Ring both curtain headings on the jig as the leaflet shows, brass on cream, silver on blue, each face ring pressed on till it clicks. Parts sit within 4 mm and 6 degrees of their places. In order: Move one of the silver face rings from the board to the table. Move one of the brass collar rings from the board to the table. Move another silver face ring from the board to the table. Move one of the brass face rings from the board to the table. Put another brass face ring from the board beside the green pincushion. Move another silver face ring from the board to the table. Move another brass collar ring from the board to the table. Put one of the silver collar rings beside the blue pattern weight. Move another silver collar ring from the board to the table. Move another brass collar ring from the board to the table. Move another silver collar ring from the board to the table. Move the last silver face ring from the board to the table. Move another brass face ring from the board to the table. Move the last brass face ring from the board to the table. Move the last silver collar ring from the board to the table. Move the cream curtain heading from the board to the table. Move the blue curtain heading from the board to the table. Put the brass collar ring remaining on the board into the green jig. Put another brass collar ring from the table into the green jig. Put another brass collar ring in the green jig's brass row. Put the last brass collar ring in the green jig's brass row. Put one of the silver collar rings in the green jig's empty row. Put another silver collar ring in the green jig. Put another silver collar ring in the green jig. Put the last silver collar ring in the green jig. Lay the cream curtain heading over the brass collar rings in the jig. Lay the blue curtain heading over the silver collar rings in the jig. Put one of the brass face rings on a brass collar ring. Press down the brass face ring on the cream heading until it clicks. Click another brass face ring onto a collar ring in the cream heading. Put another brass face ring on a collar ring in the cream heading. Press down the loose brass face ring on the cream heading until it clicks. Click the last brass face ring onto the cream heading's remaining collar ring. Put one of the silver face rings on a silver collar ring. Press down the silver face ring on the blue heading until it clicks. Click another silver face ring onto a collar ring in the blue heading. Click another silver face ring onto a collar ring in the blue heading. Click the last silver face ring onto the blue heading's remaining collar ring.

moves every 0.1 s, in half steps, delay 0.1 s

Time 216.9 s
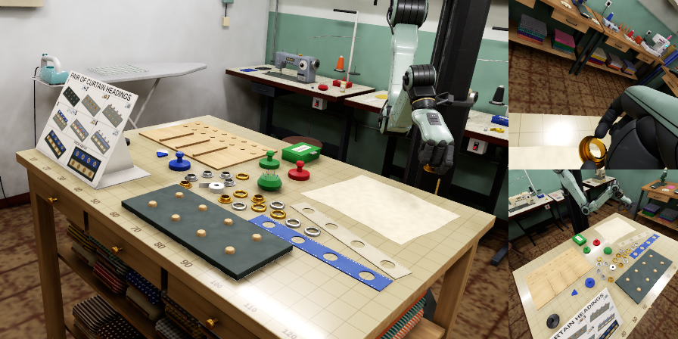C522 R630612544500600500514500401022t523528629i522584631m508554576r486552568e632606642

R526500494500492500500 B498500486
R526500494500494500500 B498500487
R525500496500496500500 B498500489
R522500496500496500500 B499500490
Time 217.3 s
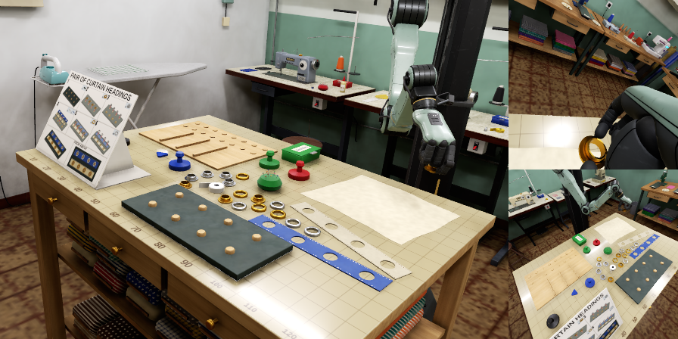C522 R630612544500600500515500401022t523528629i522584631m508554576r486552568e633605642

R520500497500496500500t499504498i501495498 B499500491
R517500497500496500500 B499500492
R517500497500496500500 B499500494
R515500496500496500500 B499500496
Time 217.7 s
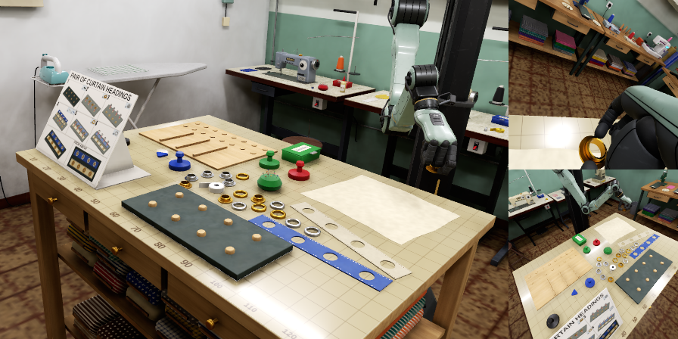C522 R632612544500600500516500401022t522528629i523584631m508554576r486552568e633605642

R512500497 B499500497
R508500499500498500500
R506500499
R504498501
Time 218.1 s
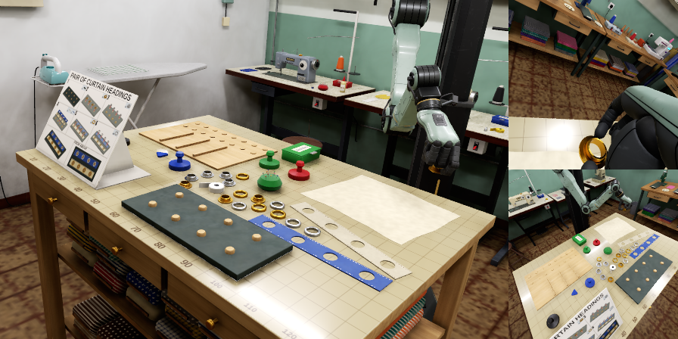C522 R633612544500600500517500401022t522528629i523584631m508554576r486552568e634605641

R504498501
R504500501500498500500
hold
R500500500
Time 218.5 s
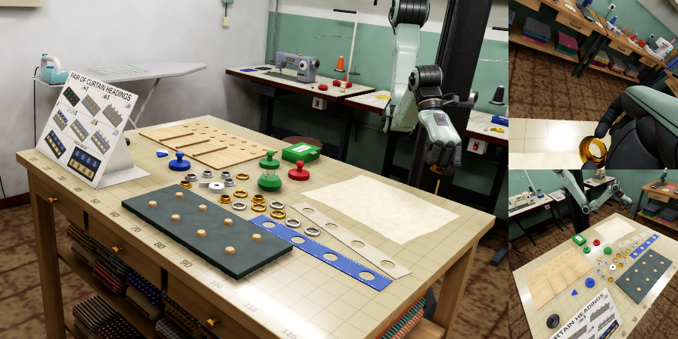C522 R634612544500600500518500402022t522528629i523584631m508554576r486552568e634605641

hold
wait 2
B498500498
B494500494
B491500490
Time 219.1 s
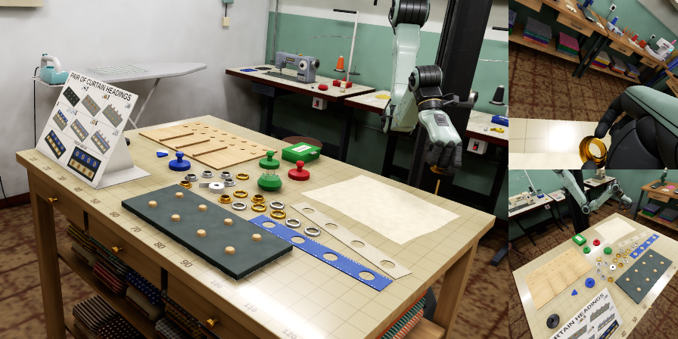C522 R634612544500600500517500402022t522528629i523584631m508554576r486552568e635605641

B488500486
B484500483
B481500480
R500500500 B478501476
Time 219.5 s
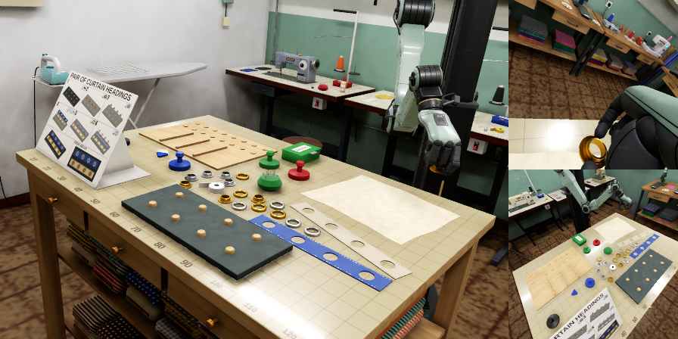C522 R634612544500600500513500401022t522528629i523584631m508554576r486552568e640605642

B475501472
B471501471
B468501468
B465501464
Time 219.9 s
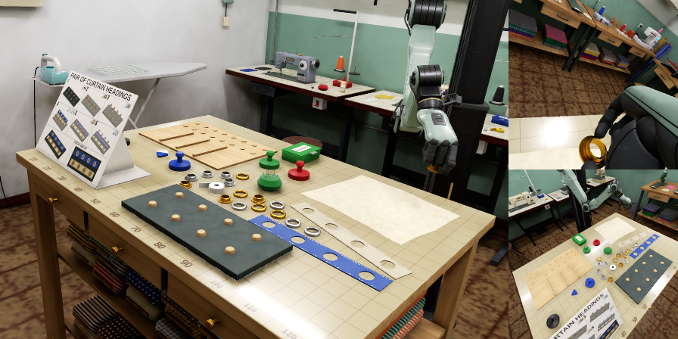C522 R632612545500600500504500400022t522528629i523584631m508554576r486552568e648605642

B463501460
Rt499503499 B460502457
R499500502 B457502454
B455502454
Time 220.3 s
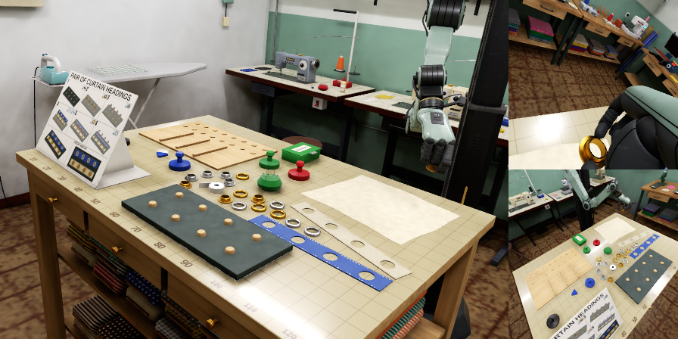C522 R631612547500600500491500400022t522528629i523584631m508554576r486552568e659605641

B452502451
B450503447
B448503445
B445503445
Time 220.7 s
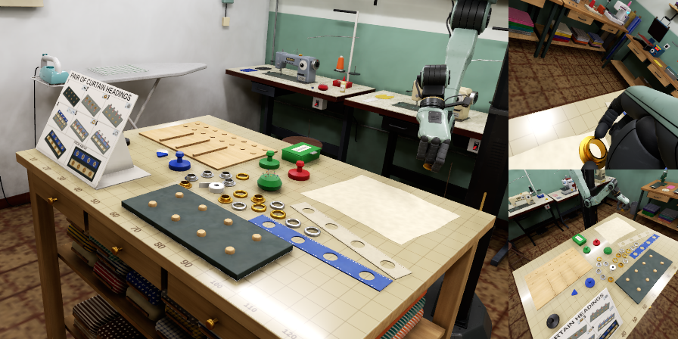C522 R630612549500600500475500403022t522528629i523584631m508554576r486552568e673605637

B443503442
B442504439
B441504438
B439504438
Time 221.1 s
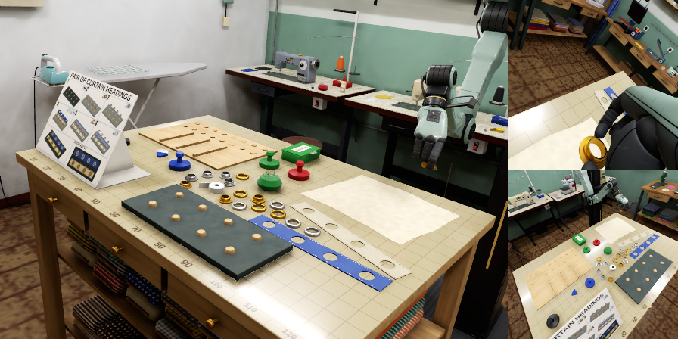C522 R630612551500600500458500409022t522528629i523584631m508554576r486552568e688605630

B438504436
B437504434
B436504434
B435504433
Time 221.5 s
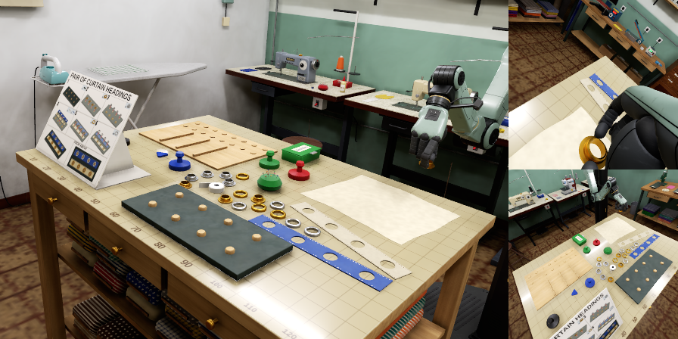C522 R630612554500600500440500420022t522528629i523584631m508554576r486552568e703605618

B434505431
B434505431
B434505433
B434505432
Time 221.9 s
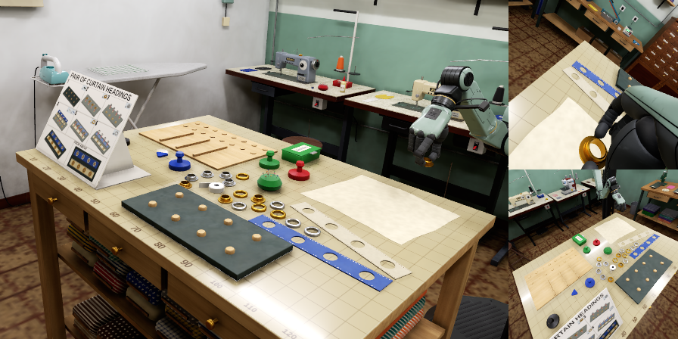C522 R630612557500600500424500435022t522528629i523584631m508554576r486552568e716605604

B434505432
B434505433
B435505433
B436505434
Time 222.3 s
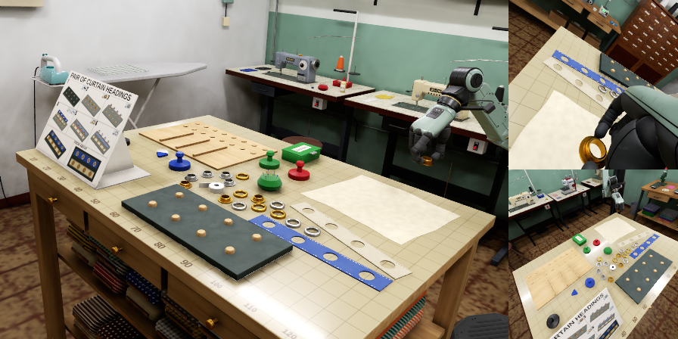C522 R631612560500600500412500453022t522528629i523584631m508554576r486552568e725605587

R499500502 B436505435
B437504437
B438504439
B439504439
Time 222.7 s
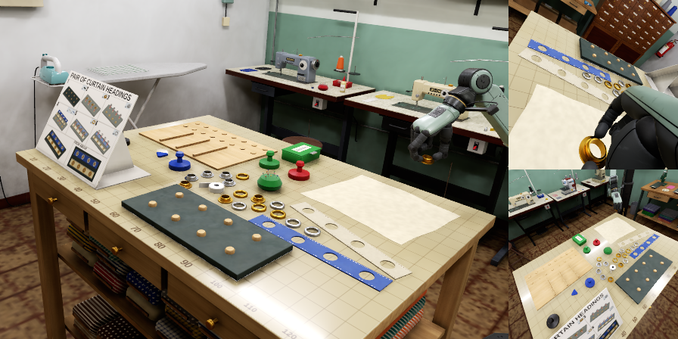C522 R633612562500600500403500475022t522528629i523584631m508554576r486552568e730605569

B441504440
B443504443
B445503446
B446503448
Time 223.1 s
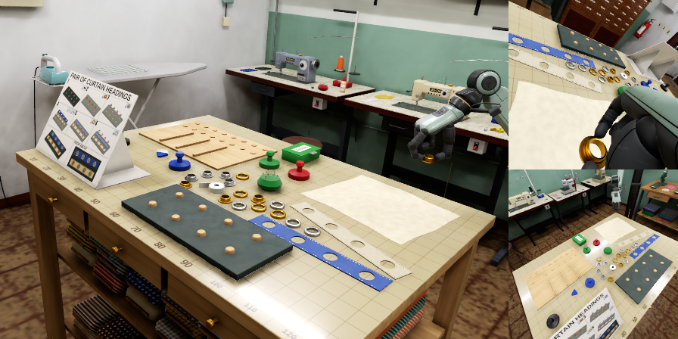C522 R635612564500600500400500495022t522528629i523584631m508554576r486552568e732605552

B448503449
B450503451
B453502454
B455502457
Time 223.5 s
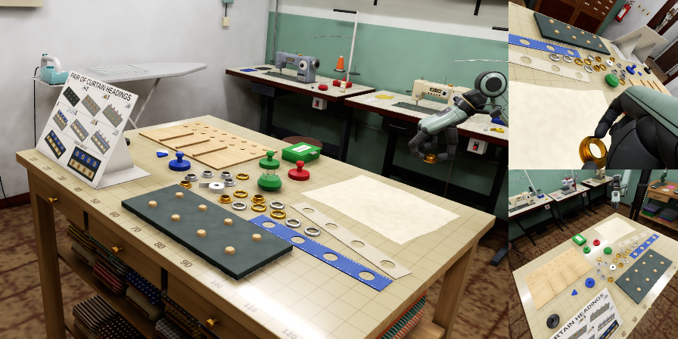C522 R637612566500600500400500510022t522528629i523584631m508554576r486552568e730605537

B458502459
R498500499 B460501462
B463501465
B466501466
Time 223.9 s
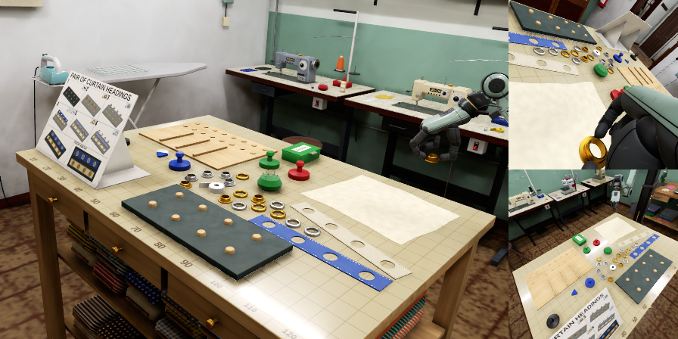C522 R638612566500600500403500524022t522528629i523584631m508554576r486552568e727605525

Rt501503499 B469501470
B472501474
B475500476
B478500480
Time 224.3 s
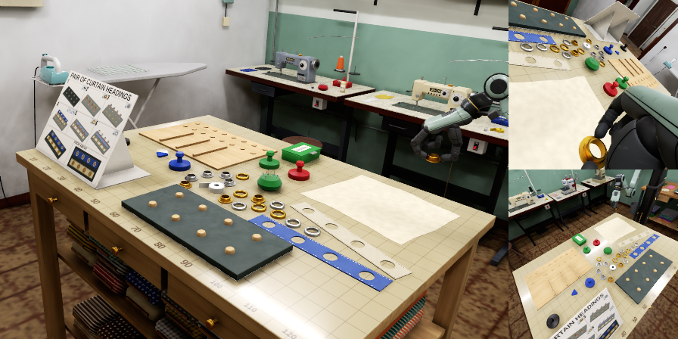C522 R639612567500600500405500533022t522528629i523584630m508554576r486552568e724605517

B481500482
R500500500 B484500484
B488500487
B492500490
